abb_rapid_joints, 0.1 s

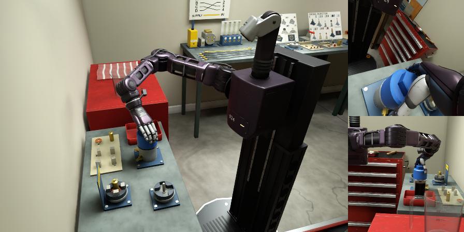R joints 105 56 -108 100 132 -69 -73, 435 -165 128, 0 0 -100, -28 96 0, 81, tips 12 -16 100, 18 95 101, 3 96 102, -11 96 99, -24 93 82. Torso joints 644. Base. Camera 689 590 703, -38 -76 -53, -90 45 0
MoveAbsJ [104.6,56.2,-108.1,99.6,132.4,-69.1,-73.2], vmax, fine, tool0;
g_MoveTo 80.6;
Set_thumb [12.4,-16.1,100.0];
Set_index [17.9,94.9,100.6];
Set_middle [3.1,96.1,101.5];
Set_ring [-10.9,96.0,98.7];
Set_little [-24.0,92.9,81.5];
Set_torso [644.2];
Set_base [0.0,0.0,0.0];

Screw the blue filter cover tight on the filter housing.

MoveAbsJ [108.0,46.8,-115.2,90.7,139.9,-81.6,-98.6], vmax, fine, tool0;
Set_thumb [12.5,-16.7,100.0];
Set_index [18.2,95.3,100.5];
Set_middle [3.2,96.3,101.3];
Set_ring [-10.9,96.2,98.6];
Set_little [-23.6,92.1,82.3];
Set_torso [643.0];
